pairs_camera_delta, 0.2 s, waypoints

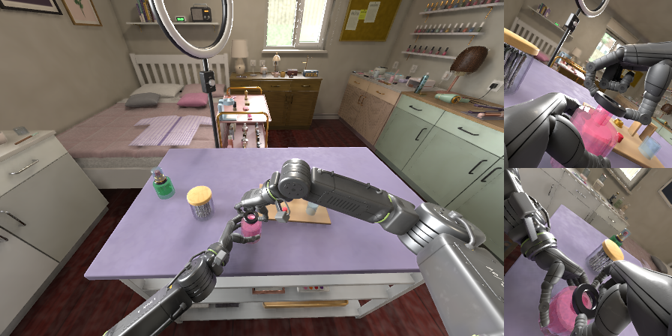R -1 148 501, -1 79 62, -94 -21 26, 24, tips 14 15 91, 13 65 92, 5 38 53, -9 36 47, -18 35 43. L 2 184 529, 91 -4 41, 33 67 -67, 57, tips 13 -4 104, 18 -74 105, 3 -74 105, -10 -74 102, -23 -71 92. Base. Camera 520, 0 -78 -62

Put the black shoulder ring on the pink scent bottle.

R: position x=+0 y=+4 z=+4 grip=-15 thumb thumb_x=+1 thumb_y=+10 thumb_z=-3 index index_x=+1 index_y=-10 index_z=-3 middle middle_x=+0 middle_y=+0 middle_z=+0 ring ring_x=+0 ring_y=+0 ring_z=+0 little little_x=+0 little_y=+0 little_z=+0 | L: position x=+0 y=+0 z=+0 rotation rx=-0.1 ry=+0.1 rz=-0.1 grip=-15 thumb thumb_x=-1 thumb_y=-21 thumb_z=-2 index index_x=+0 index_y=+10 index_z=+0 middle middle_x=+0 middle_y=+5 middle_z=+0 ring ring_x=+0 ring_y=+3 ring_z=+0 little little_x=+0 little_y=+1 little_z=+0 | base forward=+0 left=+0 turn_left=+0.0
